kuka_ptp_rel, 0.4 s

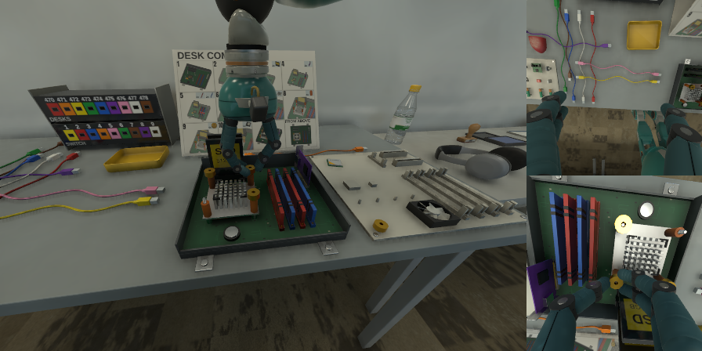R joints 96 36 -83 87 89 -78 -27, 484 -31 72, 1 0 -100, -15 99 0, 9, tips 0 -14 145, 12 13 146, -12 13 146. L joints 98 77 -62 80 -81 107 -62, 511 372 313, 0 1 -100, 0 -100 -1, 126, tips 0 75 145, 12 -74 147, -12 -74 147. Torso joints 467. Base. Head -8 33. Camera 196 -13 236, 83 -12 -54, -14 -99 0

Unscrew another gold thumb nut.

R: PTP_REL {A1 0.17, A2 -0.20, A3 -0.41, A4 -0.61, A5 0.39, A6 0.52, A7 -48.15}
R: GRIP(0.0)
R: SET_thumb({thumb_x 0.0, thumb_y 5.8, thumb_z -3.0})
R: SET_index({index_x 0.0, index_y -5.0, index_z -2.2})
R: SET_middle({middle_x 0.0, middle_y -4.3, middle_z -2.4})
L: PTP_REL {A1 -0.05, A2 -0.03, A3 -0.03, A4 -0.04, A5 -0.01, A6 -0.03, A7 -0.03}
